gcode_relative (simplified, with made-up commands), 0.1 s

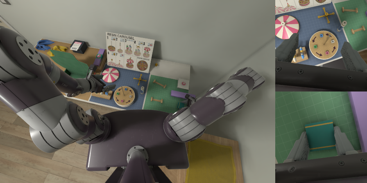R 261 -374 23, 15 38 -91, 93 -37 0, 54. L 330 173 323, 54 -42 -73, -64 -76 -3, 94. Base. Camera 2 -3 889, 42 -1 -91, -2 -100 0

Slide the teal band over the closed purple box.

T1 G91 G1 X-0.3 Y-0.3 Z0.5 A-0.2 B-0.2 C0.0 S53.9
